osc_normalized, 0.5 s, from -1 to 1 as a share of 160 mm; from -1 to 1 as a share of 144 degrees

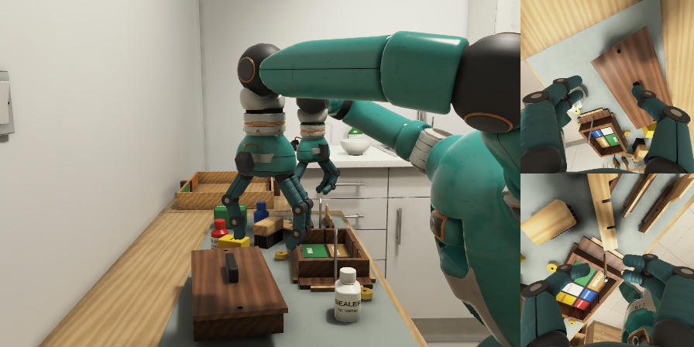R 402 -190 953, -3 -5 -100, -81 -59 5, 41, tips 0 -31 131, 12 27 130, -12 27 130. L 516 255 997, 0 -1 -100, 91 -42 0, 71, tips 0 45 146, 12 -43 147, -12 -43 147. Base. Camera 512 904 1197, 2 -99 -17, -100 -2 -2

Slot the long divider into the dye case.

[0.019, -0.090, -0.193, 0.001, 0.000, 0.036, 0.32, 0.000, -0.022, -0.003, 0.000, 0.037, 0.010, 0.000, 0.035, 0.010, 0.000, 0.000, 0.000, 0.000, 0.000, 0.000, -0.13, 0.000, 0.000, 0.000, 0.000, 0.000, 0.000, 0.000, 0.000, 0.000, 0.000, 0.000, 0.000]
